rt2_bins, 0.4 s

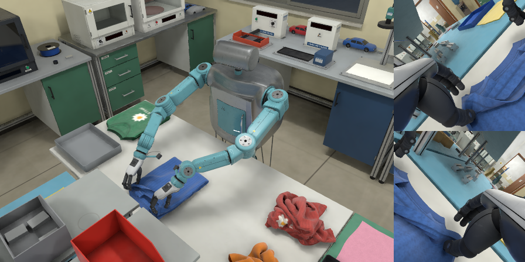R 756 -111 50, 24 5 -97, 95 18 24, 40, tips 15 19 124, 21 74 125, 4 74 125. L 759 92 50, 23 -5 -97, -95 21 -24, 41, tips 15 -19 124, 21 -75 125, 4 -74 125. Base. Camera 1313 913 1204, -56 -57 -60, -69 72 -4

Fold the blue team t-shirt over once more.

0 143 128 129 133 107 134 149 128 128 128 128 128 128 128 128 128 143 128 129 122 105 122 149 128 128 128 128 128 128 128 128 128 128 128 128
